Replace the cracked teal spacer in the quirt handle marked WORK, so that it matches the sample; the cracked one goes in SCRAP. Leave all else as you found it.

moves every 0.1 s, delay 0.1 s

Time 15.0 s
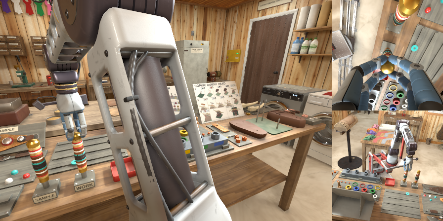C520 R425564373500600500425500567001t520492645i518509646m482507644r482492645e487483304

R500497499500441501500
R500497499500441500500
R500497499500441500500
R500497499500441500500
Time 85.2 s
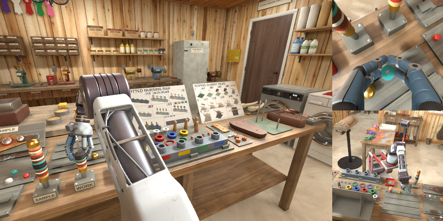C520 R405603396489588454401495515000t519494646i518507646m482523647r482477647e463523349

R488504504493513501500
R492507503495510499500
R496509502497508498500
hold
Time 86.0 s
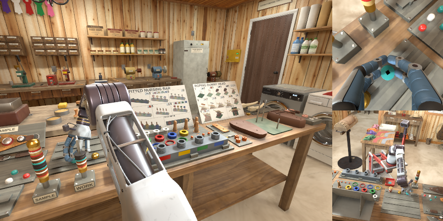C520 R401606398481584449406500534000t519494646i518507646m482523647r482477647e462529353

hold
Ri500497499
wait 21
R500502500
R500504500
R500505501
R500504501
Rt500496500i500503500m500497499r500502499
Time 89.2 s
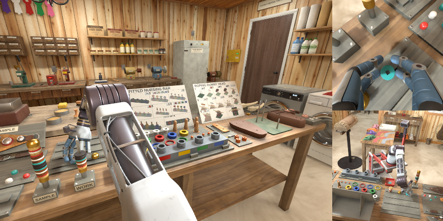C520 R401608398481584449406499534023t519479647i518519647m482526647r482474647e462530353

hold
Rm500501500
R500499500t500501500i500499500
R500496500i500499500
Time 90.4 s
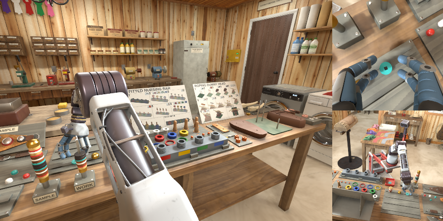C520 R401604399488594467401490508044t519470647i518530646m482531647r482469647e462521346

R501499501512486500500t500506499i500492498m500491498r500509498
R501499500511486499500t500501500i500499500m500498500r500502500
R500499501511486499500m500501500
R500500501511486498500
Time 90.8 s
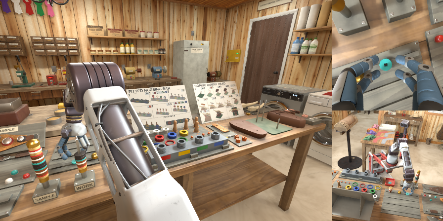C520 R401603400493598481402490485036t519474646i518526646m482525646r482474646e462515341

R500500500511486498500
R500500500511486498500
R501500501510487497500
R500500501506492498500
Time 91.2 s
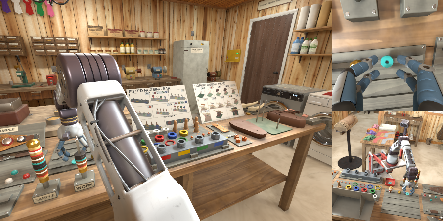C520 R401603401499600496407497463039t519472646i518528646m482528646r482473647e461511336

R500500500
hold
hold
R500508500t500501500i500499500m500499500r500501500
R500516500t500503499i500495499m500495499r500505499
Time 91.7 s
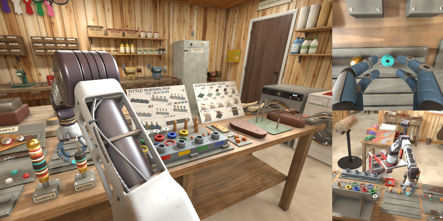C520 R402603401500600500409500459039t519472646i518528646m482528646r482473647e461510334

R500517500t500501500i500499500m500499500r500501500
R500511500t500503499i500496499m500496499r500504499
R500507500t500500501i500500501m500500501r500500501
R500504500t500503501i500496501m500496501r500504501
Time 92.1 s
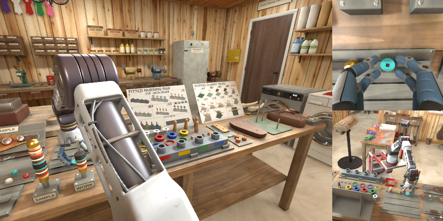C520 R401609401500600500409500459035t519474646i518525646m482525646r482475646e460511335

Rt500506501i500494501m500494501r500506501
Rt500510500i500490500m500490500r500510500
Rt500511500i500489500m500489500r500511500
Rt500506500i500494500m500494500r500506500
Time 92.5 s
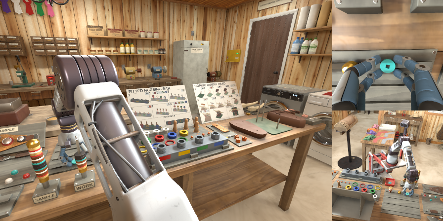C520 R401610401500600500409500459023t519481647i518519647m482519647r482481647e460512335

Rt500501500i500499500r500501500
Rt500504498i500494497m500494497r500506497
Rt500507496i500489495m500489495r500511495
Rt500507497m500490496
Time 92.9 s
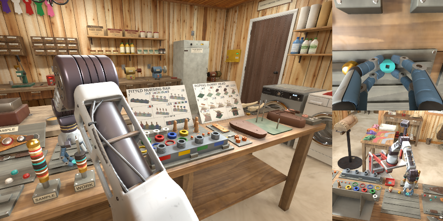C520 R401610401500600500409500459015t519485647i518516647m482515647r482485647e460512335

hold
R500498500i500491497m500492497
R500494500
R500487500
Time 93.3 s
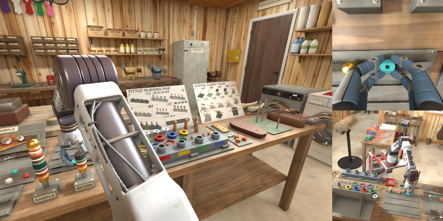C520 R401610401500600500409500459012t519486646i518514646m482514646r482486646e460512335

R500481500
R500471500500499500500
R500462500500498500500
R500454499500497500500
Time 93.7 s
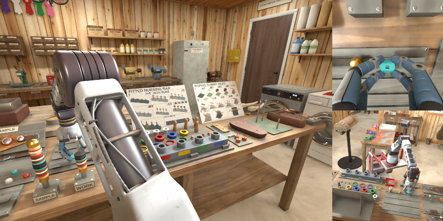C520 R401602401500600500409500459012t519486646i518514646m482514646r482486646e461509334

R501452499500496500500
R503451497499495500500
R505451494499496500500
R510453489500496500500
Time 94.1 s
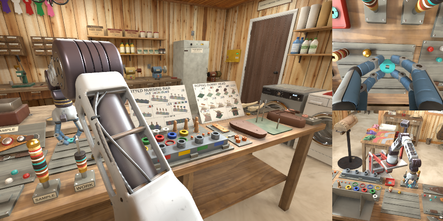C520 R402581400499600500411499453012t519486646i518514646m482514646r482486646e464505330

R515457483500496500500
R520464476500496500500
R525471471499496500500
R529478466499496500500
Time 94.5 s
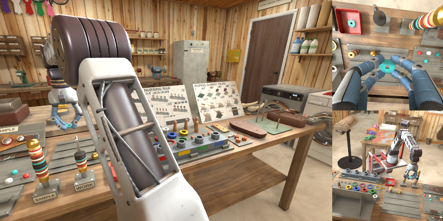C520 R408562393499600500414499448012t519486646i518514646m482514646r482486646e471496322

R530487465500496500500
R528494467500496500500
R524502472499496499500
R515509482
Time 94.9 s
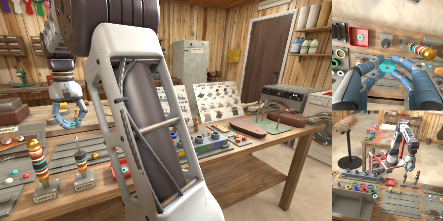C520 R420556378499600499418499443012t519486646i518514646m482514646r482486646e484485308

R507513491500498500500
R503510497500499500500
hold
hold
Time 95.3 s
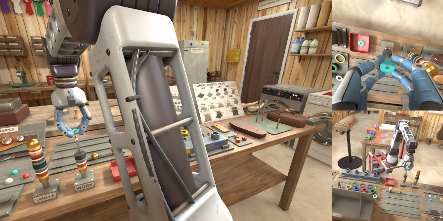C520 R425560373499600499420499441012t519486646i518514646m482514646r482486646e488483303

hold
R500502500499500501500
R500505500499501502500
R500507500
R499509500
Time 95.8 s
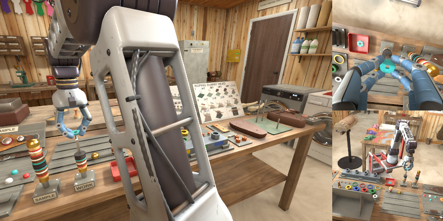C520 R425561373498600498419497441012t519486646i518514646m482514646r482486646e488483304

R499510500
R500510500
R500510500
R500511500
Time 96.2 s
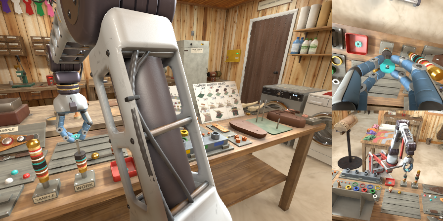C520 R425565373497600498419497442012t519486646i518514646m482514646r482486646e487483304

R500515500
R500519500
R500522500
R500522500
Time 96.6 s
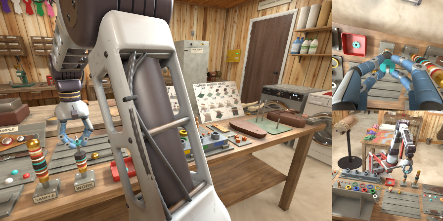C520 R425572373498600498419497442012t519486646i518514646m482514646r482486646e486483305

R500518500
R500511500t499504499i501493498m501494498r501507498
R500506500t500501499i500498499m500498499r500502499
R500504500t500499500i500501500m500501500r500499500
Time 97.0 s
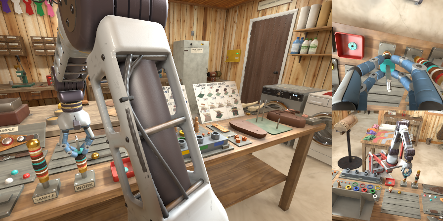C520 R425579373497600498419497442012t519486646i518514646m482514646r482486646e485484307

hold
Rt500499500i500501500m500501500r500499500
Rt500499500
Rt500497500i500503500m500503500r500497500
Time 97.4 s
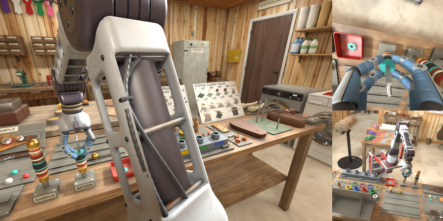C520 R425580373497600498419497442016t519484646i518516647m482516647r482484647e485484307

Rt500493500i500507500m500508500r500492500
Rt500492500i500509500m500509500r500491500
Rt499495500i500506500m500506500r500494500
Ri500502500r500498500
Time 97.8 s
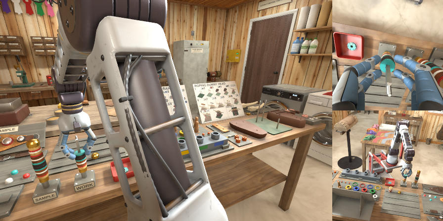C520 R425580373497600498419497442030t519477646i518523647m482523647r482477647e485484307

hold
hold
R500495500
R500484500
R500470500
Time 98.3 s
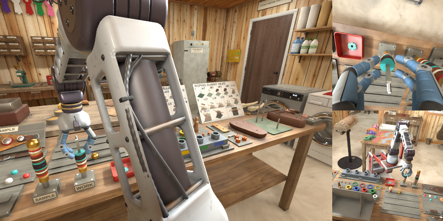C520 R425578373497600498419497442032t518476646i518524647m482524647r482476647e485484307

R500457500
R501454502
R504463508500501500500
R507476519500503499500
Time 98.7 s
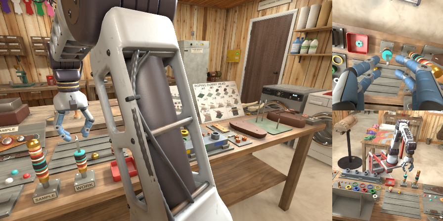C520 R425561374497600498419497442032t518476646i518524647m482524647r482476647e488483304

R511489534500504499500
R514500546500504499500
R517506552500504499500
R517511552500505499500
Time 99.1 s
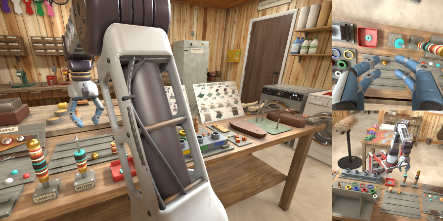C520 R430557390499600498416498446032t518476646i518524647m482524647r482476647e486486312

R516520550501505500500
R515529545501505500500
R513538537501505499500
R509546529501505499500
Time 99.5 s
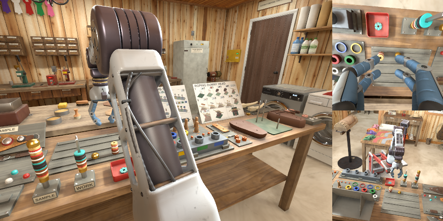C520 R438567411499600499412498453032t518476646i518524647m482524647r482476647e484494327

R506551520501505499500
R504549512501504499500
R502538506501503500500
R501525502501502500500
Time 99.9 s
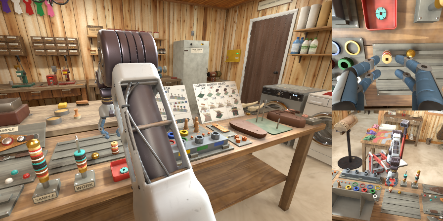C520 R440588418500600499409500459032t518476646i518524647m482524647r482476647e481501336

R500511500
hold
hold
R500500500
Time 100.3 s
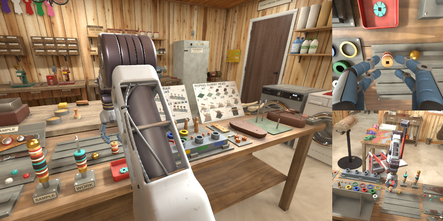C520 R440592418500600500408500460032t518476646i518524647m482524647r482476647e481502338

R500505500
R500515500
R500526500t500502500i500497500m500497500r500503500
R500532500i500497499m500497499r500503499
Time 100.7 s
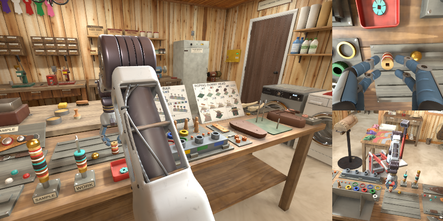C520 R440597418500600500408500460032t518476646i518524647m482524647r482476647e481502338

R500532501t500505499i500492498m500492498r500508498
R500524500t500501500i500498500m500498500r500502500
R500514500t500504501i500497501m500496501r500503501
R500508500t500506501i500495501m500495501r500505501
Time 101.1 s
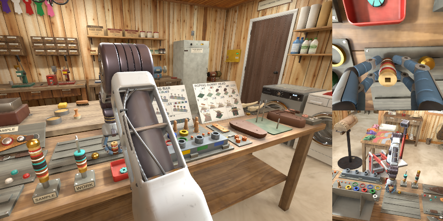C520 R440608418500600500408500460023t518480646i518519646m482519646r482481646e479506342

R500504500t500507500i500496500m500496500r500504500
R500501500t500506500i500495500m500495500r500505500
Rt500503500
Rt500503498i500495498m500494498r500505498
